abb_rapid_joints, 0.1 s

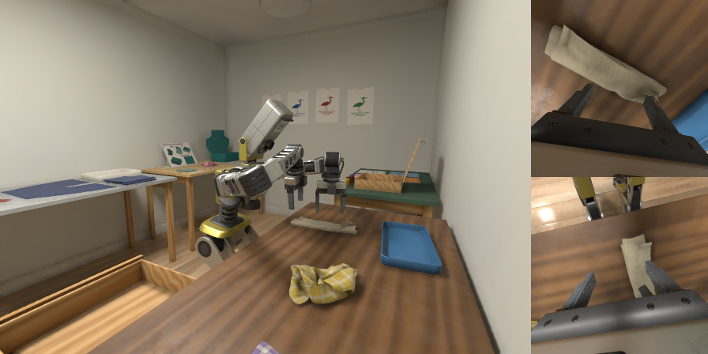R joints 104 40 -75 127 -67 93 -89, 298 -87 918, 0 15 -99, 1 99 15, 88. L joints 97 9 -80 85 96 -101 7, 422 -25 885, 0 -1 -100, 95 33 -1, 89. Torso joints 239. Base. Camera 669 -1086 1203, -45 88 -17, 89 46 0
T_ROB_R: MoveAbsJ [104.0,40.1,-75.1,126.6,-66.8,93.2,-88.6], vmax, fine, tool0;
T_ROB_R: g_MoveTo 87.6;
T_ROB_L: MoveAbsJ [97.0,8.7,-79.7,85.4,96.4,-101.2,6.9], vmax, fine, tool0;
T_ROB_L: g_MoveTo 89.0;
Set_torso [238.9];
Set_base [0.0,0.0,0.0];

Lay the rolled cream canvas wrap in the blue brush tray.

T_ROB_R: MoveAbsJ [104.4,37.9,-75.8,126.0,-67.1,93.5,-87.3], vmax, fine, tool0;
T_ROB_L: MoveAbsJ [97.7,8.5,-79.6,82.7,96.4,-101.7,13.6], vmax, fine, tool0;
